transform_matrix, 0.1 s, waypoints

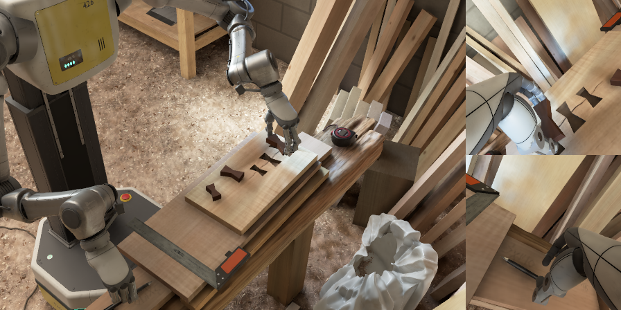R 570 -324 805, 0 0 -100, 97 -24 0, 11, tips 17 32 122, 18 70 124, 7 47 80, -11 43 71. L 585 293 869, 0 -1 -100, -97 22 -1, 71, tips 11 -7 134, 26 -93 136, 7 -94 135, -11 -46 60. Base. Camera 1196 -716 1893, -45 58 -68, 79 62 1
right matrix: 0.240 0.971 -0.002 0.570 0.971 -0.240 -0.003 -0.324 -0.003 -0.001 -1.000 0.805; gripper: 0.011; thumb: 0.017 0.032 0.122; index: 0.018 0.070 0.124; middle: 0.007 0.047 0.080; ring: -0.011 0.043 0.071
left matrix: -0.224 -0.975 0.005 0.585 -0.974 0.224 -0.010 0.293 0.009 -0.007 -1.000 0.869; gripper: 0.071; thumb: 0.011 -0.007 0.134; index: 0.026 -0.093 0.136; middle: 0.007 -0.094 0.135; ring: -0.011 -0.046 0.060
base: 0.000 0.000 0.000

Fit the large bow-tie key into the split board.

right matrix: 0.235 0.972 -0.001 0.570 0.972 -0.235 -0.002 -0.325 -0.002 0.000 -1.000 0.805; gripper: 0.010; thumb: 0.016 0.032 0.121; ring: -0.010 0.044 0.071
left matrix: -0.038 -0.999 -0.001 0.582 -0.999 0.038 -0.002 0.318 0.002 0.001 -1.000 0.865; gripper: 0.056; thumb: 0.012 -0.031 0.132; index: 0.025 -0.081 0.135; middle: 0.007 -0.082 0.134
